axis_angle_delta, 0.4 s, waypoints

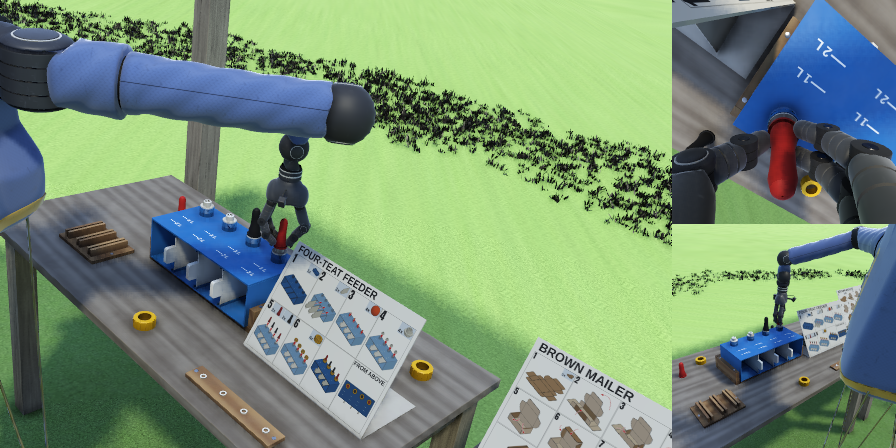R 626 -554 217, 3 3 -100, -11 99 2, 20, tips 0 -25 177, 15 19 178, -15 16 178. Base. Camera -1003 -1114 1093, 88 22 -43, 31 -94 14

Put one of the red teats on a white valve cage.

position: 0.0 0.0 -1.0; gripper: 0.6; thumb: 0.0 0.4 -0.1; index: 0.0 -0.4 -0.1; middle: 0.0 -0.2 -0.1
base: 0.0 0.0 0.0
